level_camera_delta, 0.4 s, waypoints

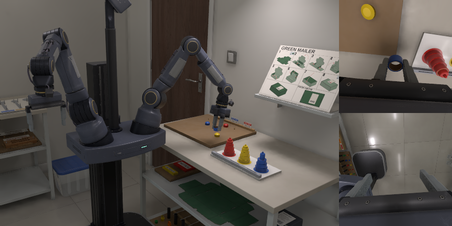R -456 428 1207, 0 100 0, -81 0 -59, 110. L 274 639 1792, -17 98 -12, 61 1 -79, 32. Base. Camera 754, 0 30 96, 100 -1 0

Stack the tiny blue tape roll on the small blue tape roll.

R500500500 L575474370499487499490 B500500500
